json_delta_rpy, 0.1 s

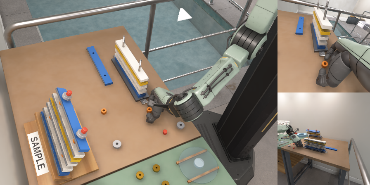R 500 112 0, 36 -11 -93, -28 -96 0, 20, tips 22 29 128, 23 83 130, 8 52 89, -13 48 79. Base. Camera 733 692 812, -20 -63 -75, -98 20 9

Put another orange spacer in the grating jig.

{"arm": {"position": {"x": 0.3, "y": -0.5, "z": -1.7}}}
